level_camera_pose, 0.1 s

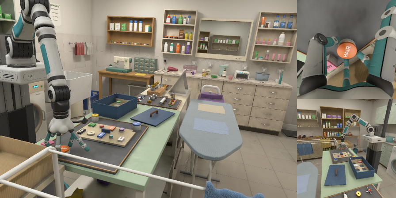R -352 481 815, 0 100 0, -46 0 -89, 63, tips 0 -40 147, 111 -36 131, 23 32 147, -23 32 146, -113 -37 129. Base. Camera 519, 2 27 96, 100 -7 0
R412620454500600500454500411063t500500500i500500500m500500500r500500500l500500500 B500500500

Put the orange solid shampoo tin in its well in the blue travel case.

R412620454500600500454500411055t500505500i502499498m497495500r503497500l499500499
